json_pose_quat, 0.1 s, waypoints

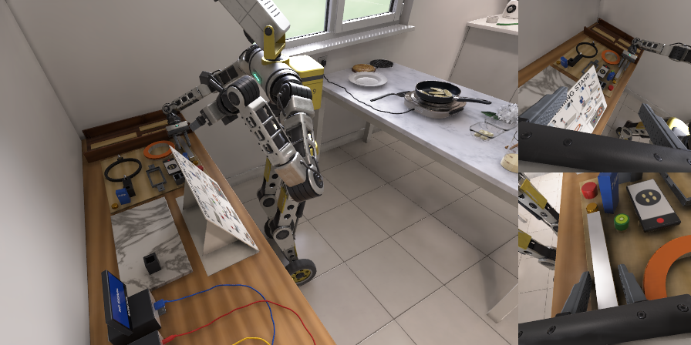R 456 -301 27, -17 69 -70, 97 24 0, 42. L 325 237 446, 40 -70 -59, -84 -54 8, 110. Base. Camera 361 1011 849, -17 -75 -64, -96 26 -5
{"right": {"position": [0.456, -0.301, 0.027], "rotation": [0.304, -0.569, -0.726, -0.237], "gripper": 0.042}, "left": {"position": [0.325, 0.237, 0.446], "rotation": [0.245, 0.792, -0.411, 0.379], "gripper": 0.110}, "base": [0.000, 0.000, 0.000]}

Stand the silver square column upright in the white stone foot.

{"right": {"position": [0.455, -0.301, 0.026], "rotation": [0.301, -0.573, -0.724, -0.237]}}
